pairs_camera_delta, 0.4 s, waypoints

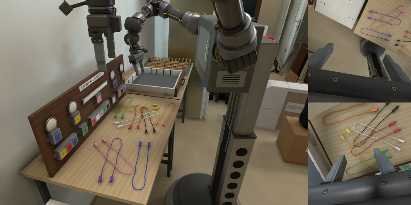R -88 -194 1286, 21 89 40, -40 45 -80, 61. L -130 -119 566, 0 87 49, 2 -49 87, 110. Base. Camera 1572, 0 -87 -49

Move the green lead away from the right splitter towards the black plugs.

R: position x=-1 y=+2 z=+6 rotation rx=-0.3 ry=+3.8 rz=+1.8 | L: position x=+0 y=+0 z=+0 | base forward=+0 left=+0 turn_left=+0.0
